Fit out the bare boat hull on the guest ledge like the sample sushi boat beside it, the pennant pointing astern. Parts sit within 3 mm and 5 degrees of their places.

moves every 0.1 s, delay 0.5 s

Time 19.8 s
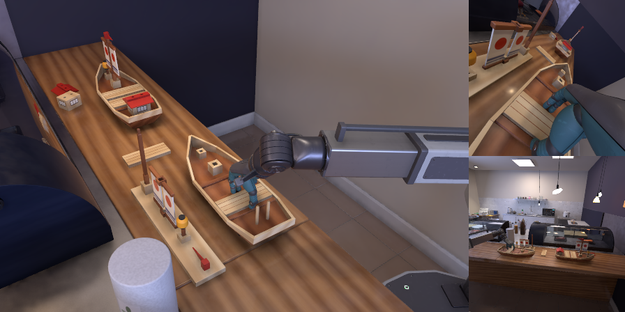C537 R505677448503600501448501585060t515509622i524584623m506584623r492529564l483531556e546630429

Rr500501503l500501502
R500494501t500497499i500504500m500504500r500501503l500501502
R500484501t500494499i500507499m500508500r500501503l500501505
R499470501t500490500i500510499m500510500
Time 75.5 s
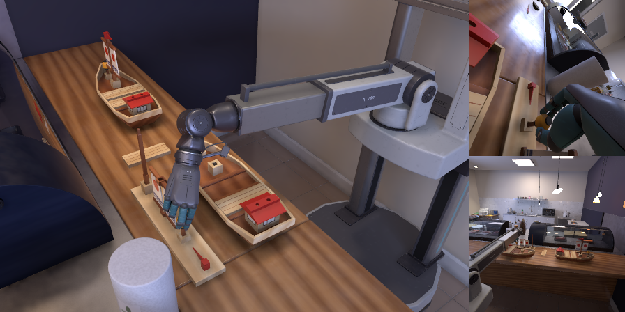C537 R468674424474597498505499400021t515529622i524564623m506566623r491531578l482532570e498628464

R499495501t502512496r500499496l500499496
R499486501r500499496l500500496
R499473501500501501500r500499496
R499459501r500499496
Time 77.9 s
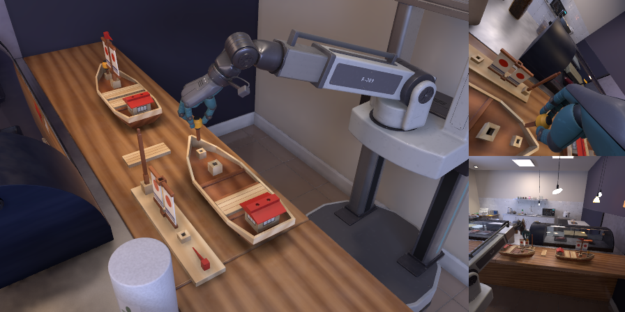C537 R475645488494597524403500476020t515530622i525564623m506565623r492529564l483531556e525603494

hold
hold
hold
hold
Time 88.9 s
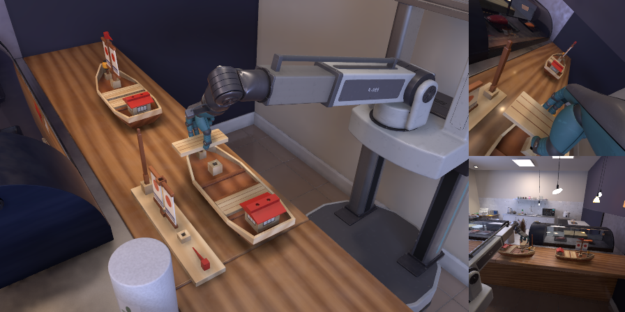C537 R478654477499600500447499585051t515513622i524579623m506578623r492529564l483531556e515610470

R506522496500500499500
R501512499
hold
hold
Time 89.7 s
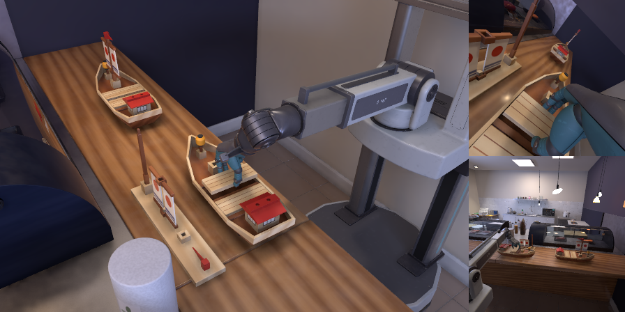C537 R496672464500600500447500585051t515513622i524579623m506578623r492529564l483531556e533627457

R499500501
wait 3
R499501500
R498502499
R498503499499499499500t499515497m500490498
R499504500
R499504500
R499504500
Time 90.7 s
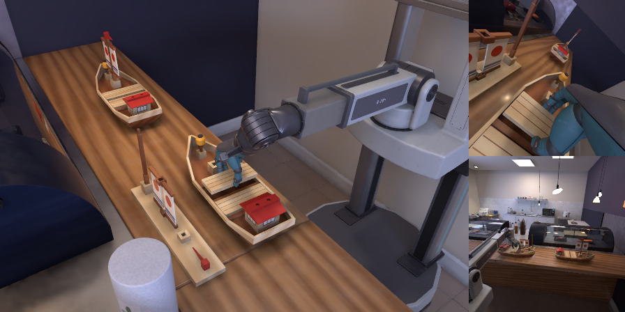C537 R496672464500600500447500585051t515513622i524579623m506578623r492529564l483531556e532627458

R499504500
R499503500
R499504500
R500504500
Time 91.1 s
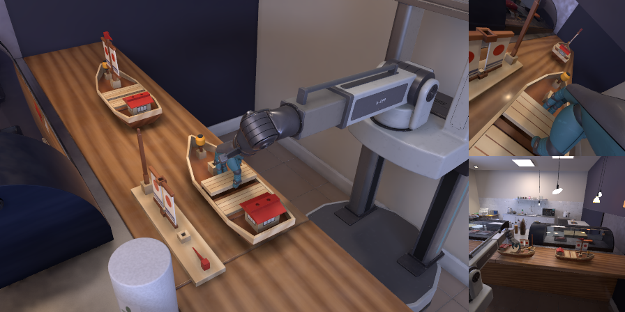C537 R495674463501600499447501585051t515513622i524578623m506579623r492529564l483531556e532628458

R499504500
R499504501
R499504501
R499504500
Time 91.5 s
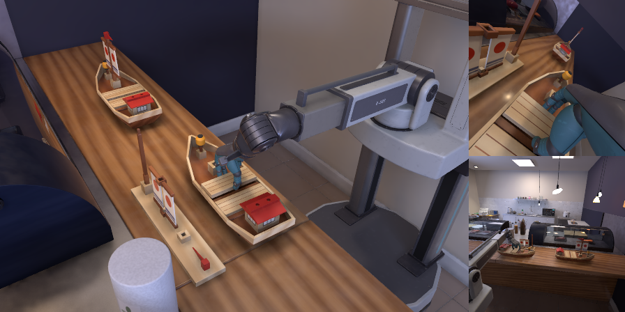C537 R495675463501600499447501585051t515513622i524578623m506579623r492529564l483531556e532629458

R499500500
hold
hold
hold
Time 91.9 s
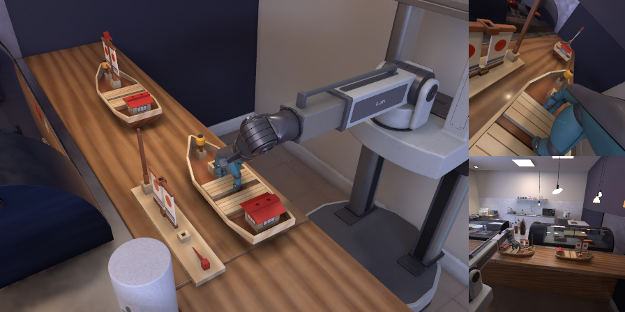C537 R495677463501600499447501585051t514513622i524579623m506579623r492529564l483531556e532630458

hold
hold
R500500500t500508499i499495500m500494499
Rt500501500i500499500m500499500r500500499
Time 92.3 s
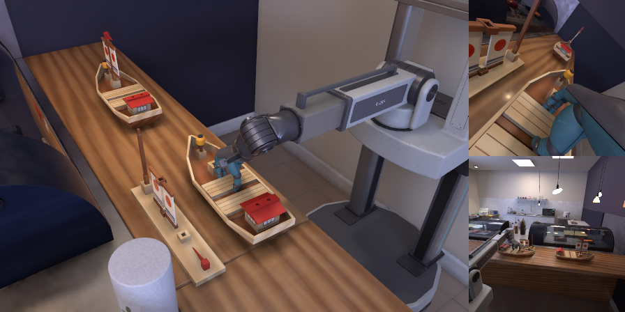C537 R495677464501600499447501585051t515513622i524579623m506579623r492529564l483531556e532631458

Rt500499500i500501500m500501500r499500500
Rr499500500
Rt500499500i500501500m500501500r500500499
Ri500501500m500501500r501500500
Rt500496500i500504500m500504500
Rm500505500
Rt500498500m500503500
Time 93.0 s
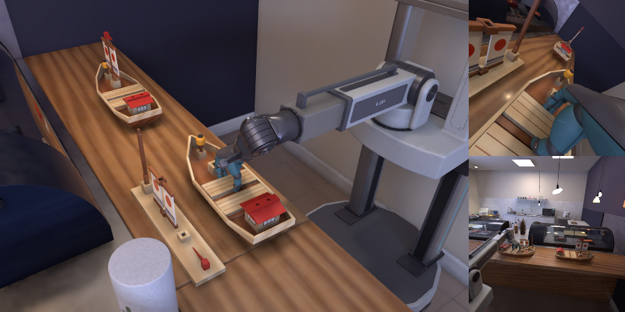C537 R495677463501600499447501585054t515511623i524580623m506580623r492529564l483531556e532630458

Rt500498500
hold
Rt499497499
hold
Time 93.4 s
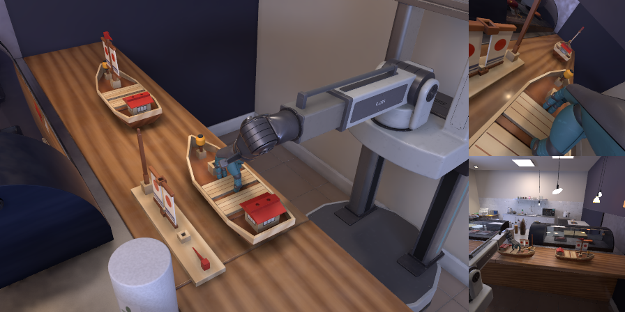C537 R495677463501600499447501585058t515510623i524582623m506582623r493529565l483531557e532630458

hold
Rt500496500
R499498500
R499492500
R500486500
R500480500
R499480500t500502500m500501500r499500503l500499504
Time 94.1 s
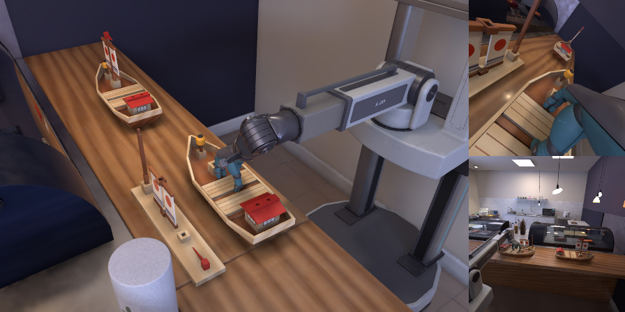C537 R495677464501600499447501585060t515509622i524584623m506584623r493529565l483531557e532630458

R499484500t500504500l500500504
R499489500t500504500r499502509l500500506
Rt500503500r499501506l500500507
Rm500500499l500501508
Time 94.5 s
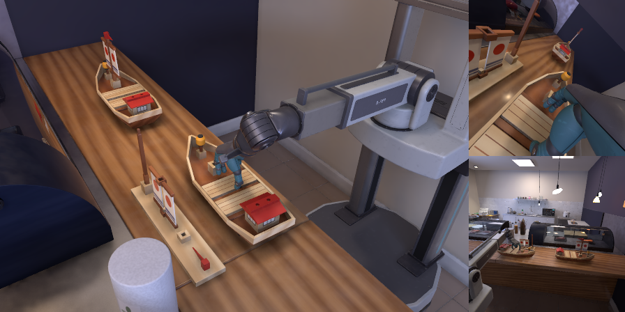C537 R495673463501600499447501585064t515506622i524584623m506584623r493529565l483531557e532628458

Rr499502504l499501508
Rr500501503
Ri499501500m500499500l500500501
Rt500496501i498506500m499490498
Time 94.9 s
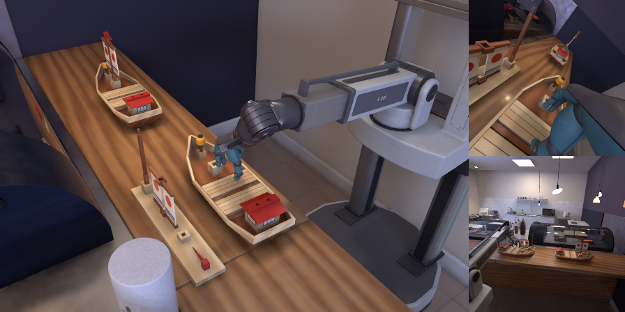C537 R495667463501600499447501585060t515509622i524584623m506585623r492529571l483531561e532622458

Rt500489501i495512498m499473490l501500499
Rt500483500i494516496m499460476r500500501l501501501
Rt500483499i494513496m500463470l500501502
Rm501477475
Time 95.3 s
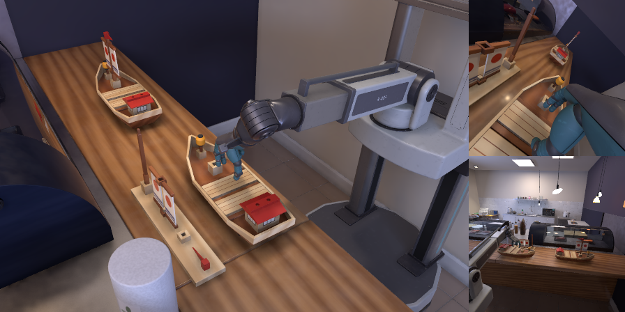C537 R495667463501600499447501585059t515511622i524584623m506585622r491531577l482531569e532622458

Rl500501502
Rm501496493
hold
R498495500t500504500i499497501m500499498
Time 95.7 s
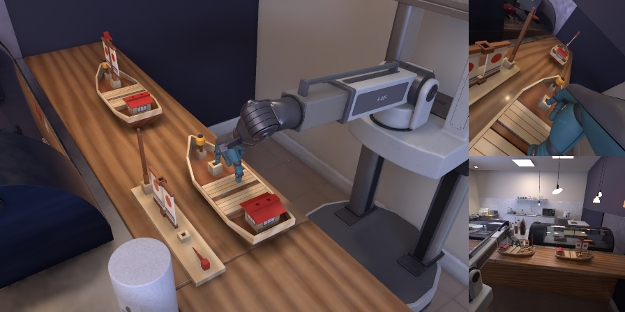C537 R495667463501600499447501585062t515498623i519598621m505553608r491531577l482532568e532622458

R498486500500499500500t500507500i499494502
R495474501500497500500t500510500i499491502
R489461501500492500500t500511500i500490502
R480454501500485500500t500512500i500490502
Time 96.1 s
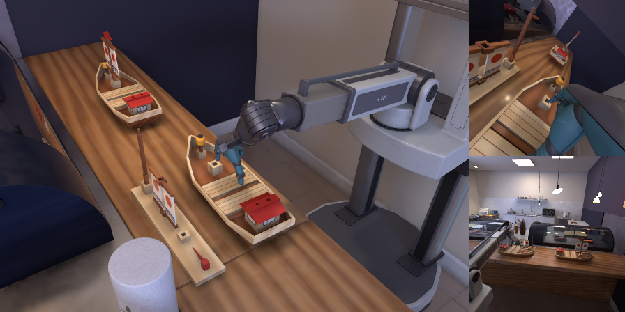C537 R495667463501600499447501585065t515490622i516603619m506537588r491531578l482532570e532622458

R472454502500478500500t500512500i500494501
R466458503500474500500t500510500i500495501
R464466503500472501500t500508500i500494501
R464474503500472501500t500506500i500491501
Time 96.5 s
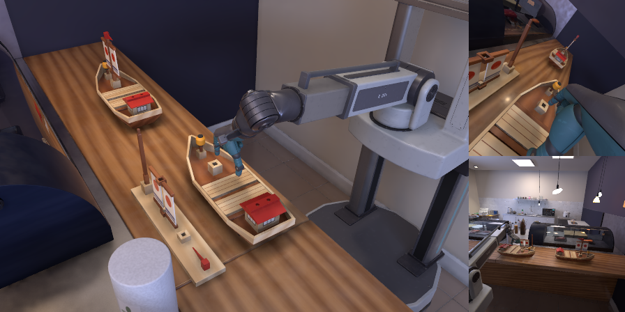C537 R494659464501600499444501583053t515498622i515596621m506536587r491531578l482532570e531617458

R464479504499472501500t500504500i500489500
R464483503499471501500t500504500i500488500
R464486503499471501500t500505500i500490500
R464489503499471501500t500506500i499496500
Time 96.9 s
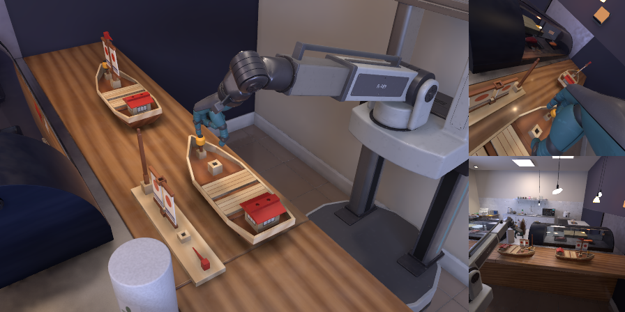C537 R482640465501600500420501560036t515511622i515587622m506536587r491531578l482532570e526600463

R464492503499472501500t500506500i499497500
R463495504499472500500t500496500i500497500
R463498503499471500500t501503499i501491499m500500498r500500498l500500499
R465501503499472501500t500501500i500499500m500501500r500500499l500500501
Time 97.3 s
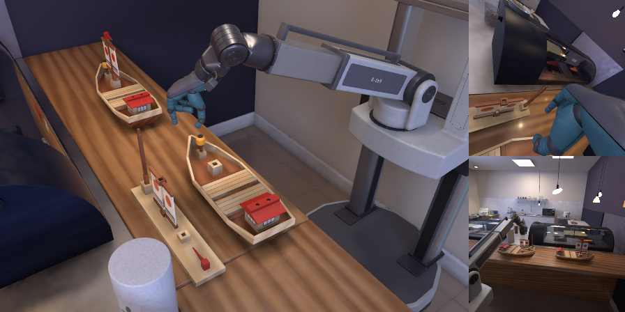C537 R467631466501600501403500523023t515517622i515575623m506536587r491531578l482532570e516592473

R468505503499475501500t500502500i500499500m500501500
R474509503499479500500t501507499i501496499m500499499r500500498l501500500
R482513501499486500500t500503500i500502500m500500501r500500501l500500501
R490512501499492500500r500500501
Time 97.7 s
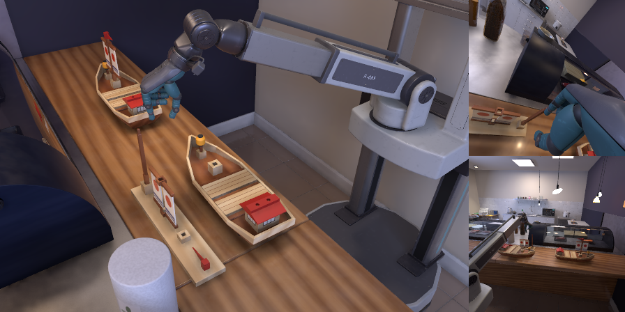C537 R452627468501600501402501482018t515520622i515570623m506536587r491531578l482532570e502588483

R496506500m500500501r500500501l500500501
hold
R500501500r500500499
Ri500501500
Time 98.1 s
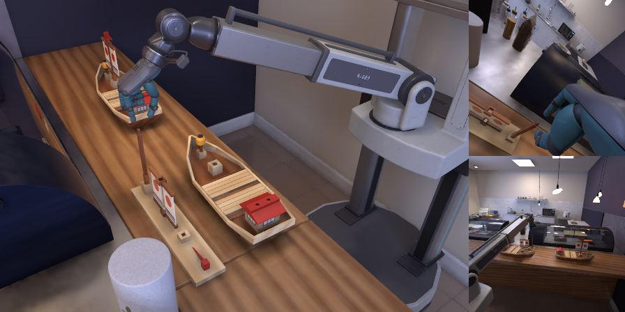C537 R440629469500600501414500449011t515524622i516565622m506536586r491531577l482532570e486588492

hold
Rt500502500
R501506500t500505500i500497500
R502514500
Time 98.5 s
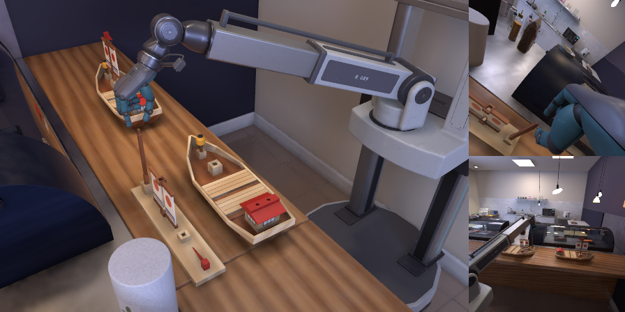C537 R439632469500600500416500446013t515525622i515569623m506536587r492531579l482532571e482591494

R502518500499500501500t500505500i500496500
R501517500t500504500i501495499
R500515501t500504500i501495499
R500514500t499504500i500497500
R500513500t499504500i499502500
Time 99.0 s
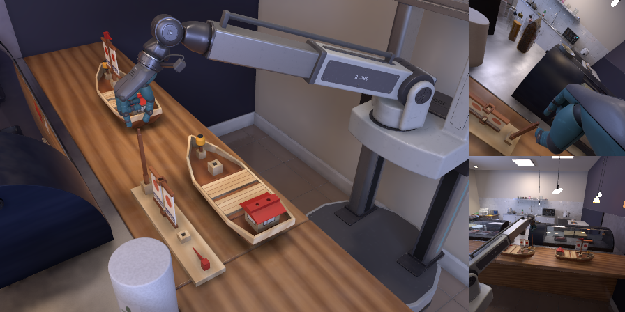C537 R439633469500600500416500446011t515527622i515569623m506536587r492531578l482532571e483592494

R500512500t499504500
R500511500t500504500i500499500
R500511500t501504500i501496499
R499507500t501504500i501495499
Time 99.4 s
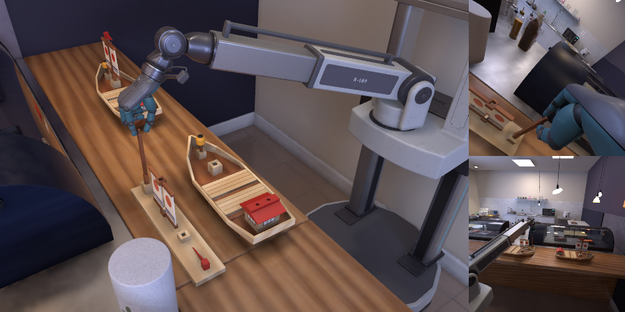C537 R440640469499600499416499446003t515532622i516563622m506536587r492531578l482532571e484599495

R499503500t500504500
Rt500501499i499505501
Rt501508496i500498500m500499498r500500498l501500498
Rt501514493i501490497m500498496r500499496l502499496
